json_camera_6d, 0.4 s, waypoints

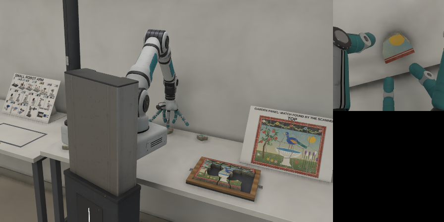R 14 71 1827, -5 95 32, 12 -32 94, 68, tips 0 -42 147, 111 -36 131, 25 34 146, -24 34 147, -113 -37 129. Base. Camera 746, 5 -94 -33
{"arm": {"position": [0.014, 0.071, 1.827], "rotation": [-0.992, -0.082, 0.100, 0.121, -0.317, 0.941], "gripper": 0.068, "thumb": [0.000, -0.042, 0.147], "index": [0.111, -0.036, 0.131], "middle": [0.025, 0.034, 0.146], "ring": [-0.024, 0.034, 0.147], "little": [-0.113, -0.037, 0.129]}, "base": [0.000, 0.000, 0.000]}

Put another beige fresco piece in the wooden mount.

{"arm": {"position": [0.004, 0.067, 1.841], "rotation": [-0.971, -0.123, 0.206, 0.235, -0.312, 0.920], "gripper": 0.068, "thumb": [0.000, -0.042, 0.147], "index": [0.113, -0.037, 0.129], "middle": [0.025, 0.034, 0.146], "ring": [-0.024, 0.034, 0.147], "little": [-0.112, -0.037, 0.130]}, "base": [0.000, 0.000, 0.000]}
